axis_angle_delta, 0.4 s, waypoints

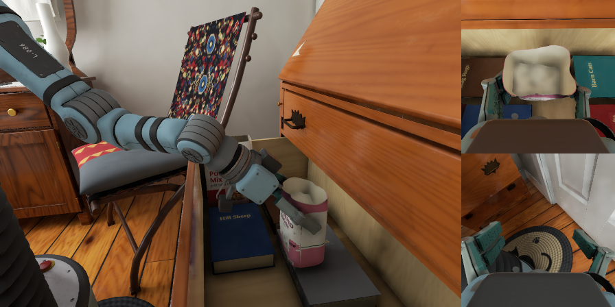R 326 -231 66, 72 49 -50, 33 -87 -37, 120. L 552 494 159, 52 53 -68, 71 -70 -1, 86. Camera 699 124 431, -60 71 -37, 78 62 -6

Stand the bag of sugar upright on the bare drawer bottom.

right position: -0.1 0.0 0.0; rotation: 0.87 -0.49 0.02 0.1; gripper: 12.0
left position: -1.2 -4.3 0.4; rotation: 0.00 -0.01 -1.00 27.5; gripper: 8.2
